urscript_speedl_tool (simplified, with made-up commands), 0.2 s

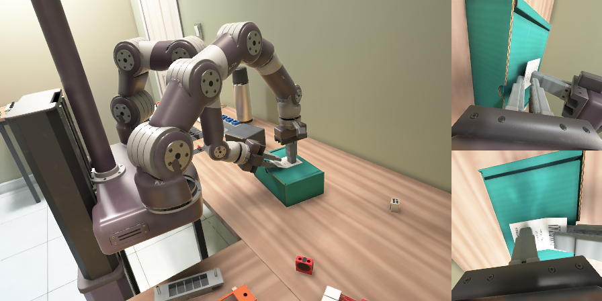R 161 486 878, 1 100 1, -93 1 -37, 0. L 103 481 862, 81 49 32, 46 -87 18, 14. Base. Camera 1461, -6 44 90, 99 13 0

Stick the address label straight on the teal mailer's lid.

right: speedl(in_tool([0.000, 0.000, 0.000, 0.00, 0.00, 0.00]), a=5)
right: rq_move(255)
left: speedl(in_tool([0.000, 0.000, -0.004, 0.00, 0.00, 0.00]), a=5)
left: rq_move(213)
set_base([0.000, 0.000, 0.00])
